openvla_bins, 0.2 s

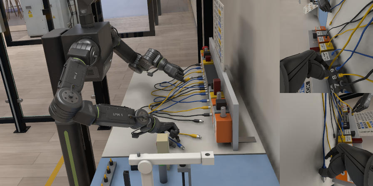R 147 203 1348, 64 77 -1, 50 -40 76, 19, tips 12 17 105, 12 61 105, 6 37 63, -8 34 56, -18 33 50. L 216 -63 1651, 78 46 43, -32 -30 90, 0, tips 11 -33 105, 13 -48 106, 6 -37 54, -8 -36 49, -18 -34 44. Base. Camera 721, -10 -92 -38

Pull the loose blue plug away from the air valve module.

128 115 124 128 127 128 60 128 128 128 128 128 128 128 128 128 128 128 128 128 128 128 128 128 128 128 128 128 0 128 128 128 128 128 128 128 128 128 128 128 128 128 128 128 128 128 128
